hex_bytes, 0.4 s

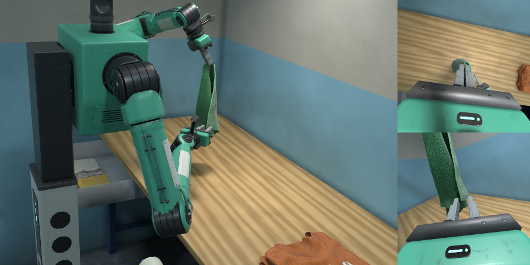R 71 655 1679, 43 0 90, 90 -1 -43, 22. L 65 406 1773, 44 87 22, 45 0 -89, 3. Base. Camera 1696, 2 37 93, 100 -6 0

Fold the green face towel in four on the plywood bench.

80080F8C5800800800CCB800800800800800800FED800800800
